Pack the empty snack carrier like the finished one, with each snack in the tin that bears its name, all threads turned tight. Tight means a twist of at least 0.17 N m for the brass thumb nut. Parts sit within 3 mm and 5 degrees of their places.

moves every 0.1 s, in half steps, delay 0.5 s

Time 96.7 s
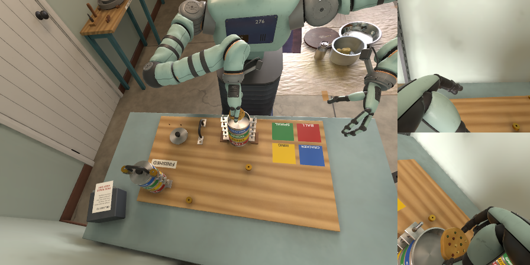C559 R507643345499600500483500401035t513506605i513570606m505537557e438616377 L577633327424564493494504600081t513516600i517408603m503405602e655589408

hold
Li500497498
R496496502 Li500497498
R496496502 Li500497498
hold
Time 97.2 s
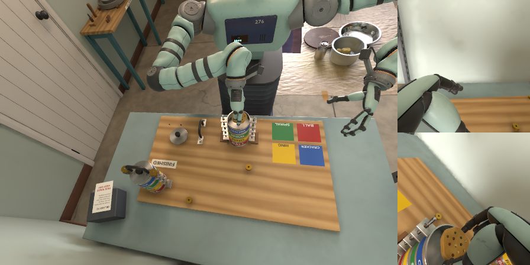C559 R508649346500600500484500401035t513506605i513570606m505537557e439621378 L576633327424564493494504600081t513516600i518409603m503405602e655589408

hold
R496506504
R494516506
R494520504
R496516502t500503500
R498508502t500501500i500499500
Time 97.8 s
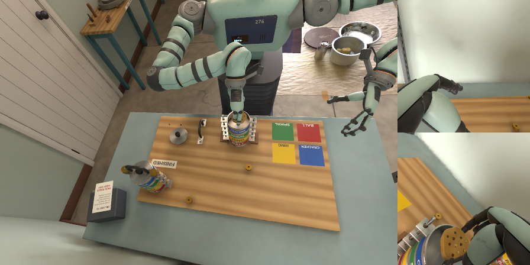C559 R508648346500600500484500401035t513506605i513570606m505537557e439621378 L576633327424564493494504600081t513516600i517408603m503405602e655589408

Rt500499500i500501500
Rt500498500i500502500
Rt500498500i500502500
Rt500498500i500502500
Ri500503500m500500502
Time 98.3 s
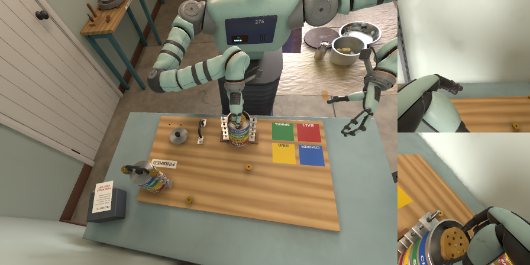C559 R507653346500600500484500401035t513506605i513570606m505537557e438625379 L576633327424564493494504600081t513516600i517408603m503405602e655589408

Ri500503500m500500503
hold
Rt500501500i500499500m500500503
Ri499500500
R500490502t500502500i500497500m500499500
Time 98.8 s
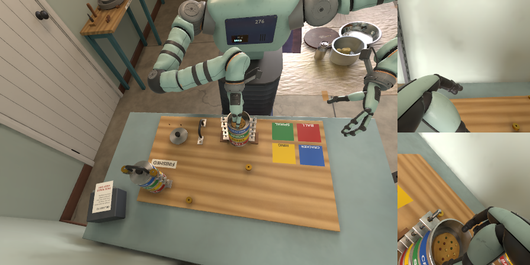C559 R507653346500600500484500401038t513504605i513572606m505537557e438625379 L576633327424564493494504600081t513516600i517408603m503405602e655589408

R500472504m500500498e504484496
R496454504t500500499i500500499m500500501e500472496
R482448504500498496500t500503500i500497500
R462454503500494490500t500503500i500496500
R428492503504488478500t500505500
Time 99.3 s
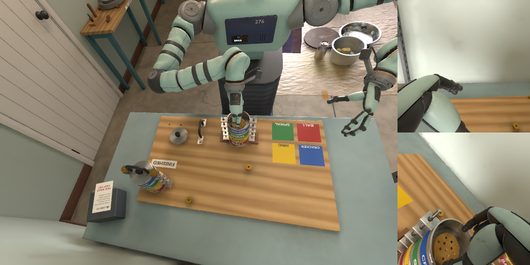C559 R507653346500600500484500401037t513505605i513573606m505537562e438625379 L576633327424564493494504600081t513516600i517408603m503405602e655589408

R398532504503484468500e408628596
R384550506503482466500i500497500e416642624
R382552506503480466500t500503500i500495500m500500498e435620635 Li500497498
R386552504503480466500t499500500i500499500m500501500e457594633 L500496504
R388552504503482468500t499500500i500501500m500500501e476576618
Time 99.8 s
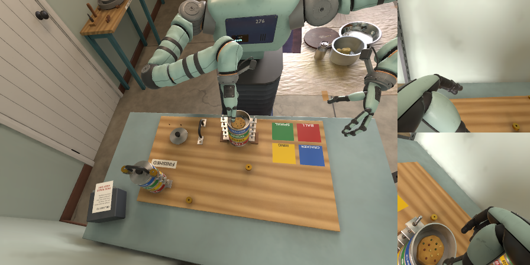C559 R502643346506600500488501401032t513508605i513568606m505536562e433620380 L577633327424564493494504600081t513516600i517408603m503405602e655589408

R388552504503482468500m500500501e492558596
R388552504503482466500e501542572
R388554502503482466500i500501500e505528546
R390554502503482468500e504514520
R398548504503482470500e502502498
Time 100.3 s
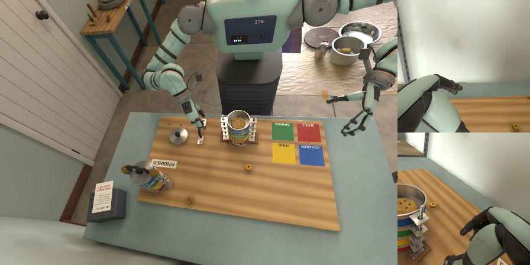C559 R471656348538592508507506400026t513512605i513564606m505537562e413651413 L576633327424564493494504600081t513516600i517408603m503405602e655589408

R410542504503482474500e502492480
R432532503502486480500
R458520503502490488500
R482508500
R496500500500498500500
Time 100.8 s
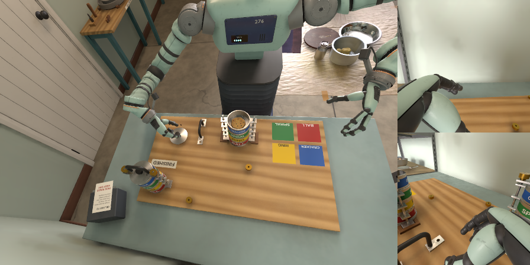C559 R444669349562577518524504403027t512512605i513566606m505537563e413662432 L576633327424564493494504600081t513516600i517408603m503405602e655589408

R502496502
hold
R504498502
R510506504
R520514508
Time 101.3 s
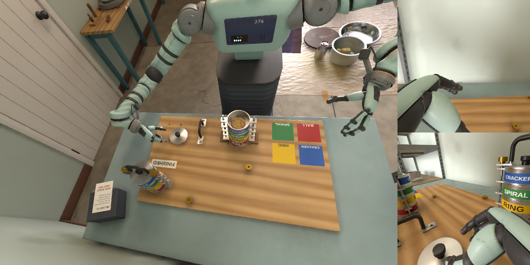C559 R427677350572564526535500406027t512512605i513566606m505537563e412660427 L576633327424565493494504600081t513516600i517408603m503405602e655589408

R526518511
R528520513
R526520511
R524518510
R520516510
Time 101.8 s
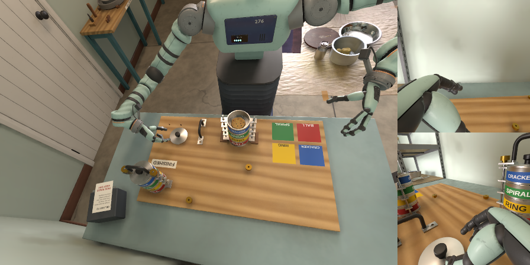C559 R429678350572565526535500406027t512512605i513566606m505537562e413660427 L576633327424565493494504600081t513516600i517407603m503405602e655589408

R518512510
R510504506
hold
R500498502
Rt500506500i500494500
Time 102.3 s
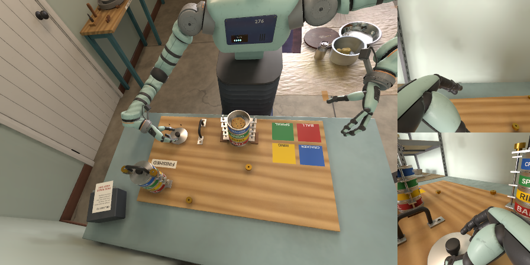C559 R436684353572565526535500406027t512512605i513566606m505537563e416665431 L576633327424565493494504600081t513516600i517407603m503405602e655589408

Rt500511500i500489500
Rt500512500i500487500
Rt500511500i500493500
Rt500504500i500493500
Rt500502499i500495498
Rt501507497i502488496m500500498
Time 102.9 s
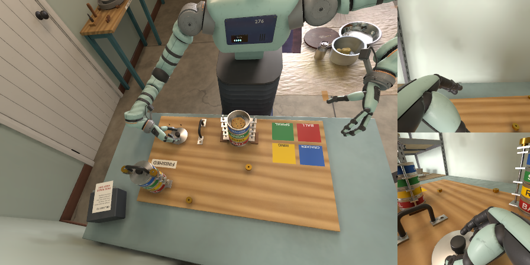C559 R438686353572565526535500406024t512514605i513564606m505537562e417667433 L576633327424565493494504600081t513516600i517407603m503405602e655589408

Rt502515495i503484494m500500497
R500496502502502500500t502517495
Ri502485495m500500497
R500498502500500500500m500500497
hold
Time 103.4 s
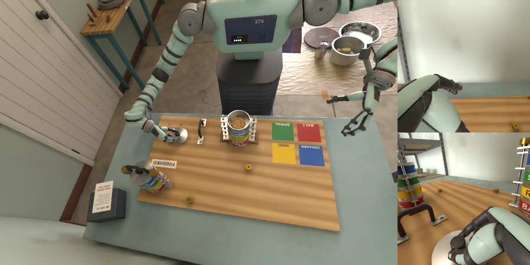C559 R438686353572565526535500406011t512522605i513554606m505537562e417667433 L576633327424564493494504600081t513516600i517407602m503405602e655589408

Rm500500497
hold
hold
Rm500500498
hold
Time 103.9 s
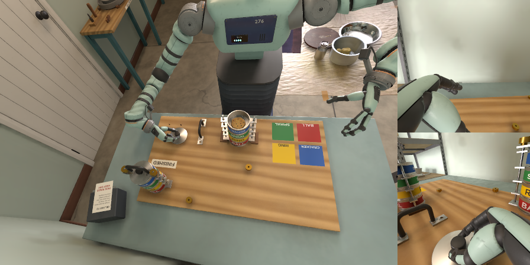C559 R438686353572564526534501406010t513523604i513553605m505537558e417667433 L576633327424564493494504600081t513516600i517406602m503405602e655589408

hold
Rm500501498
hold
R502496502
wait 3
R502480502
R504462502
R514450500
